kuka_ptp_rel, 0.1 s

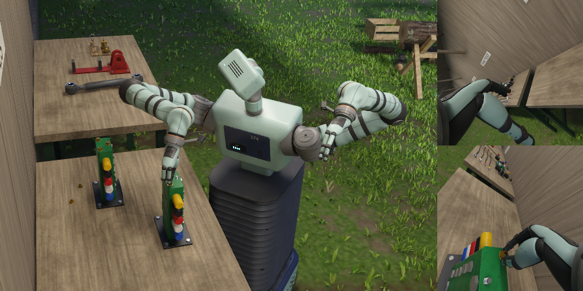R joints 129 62 -84 107 109 -92 97, 565 -82 234, 1 -2 -100, 99 11 1, 1, tips 9 30 105, 17 49 105, 5 38 59. L joints 81 136 -24 118 136 -73 49, 421 363 399, 33 0 -94, -94 0 -33, 81, tips 13 11 103, 20 -88 105, 5 -90 105. Torso joints 121. Base. Camera 1702 627 1157, -78 -37 -51, -45 89 4

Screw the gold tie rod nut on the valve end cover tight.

R: GRIP(0.0)
R: SET_thumb({thumb_x 0.7, thumb_y 1.0, thumb_z -0.2})
